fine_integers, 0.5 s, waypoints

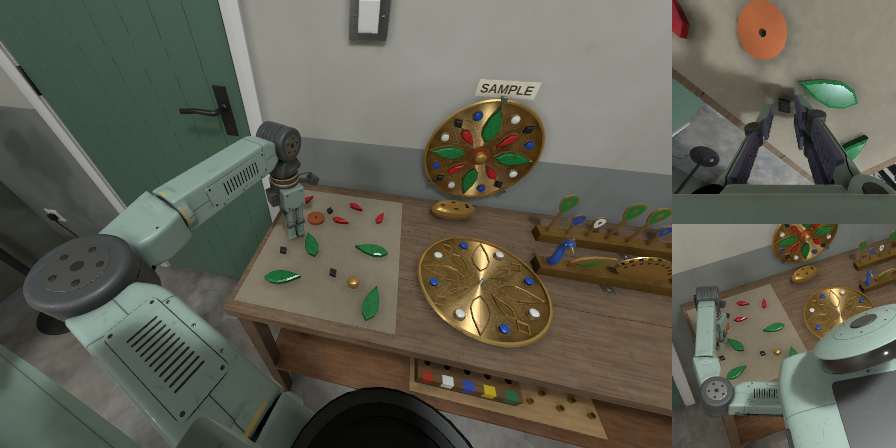R 629 340 818, 0 0 -100, -53 -85 0, 27. Base. Camera 231 33 1305, 65 29 -70, 41 -91 0
62852,33995,81837,-30215,8585,59,2688,0,0,0

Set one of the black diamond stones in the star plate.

62874,33963,80738,-30216,8586,50,2689,-18,-29,-1
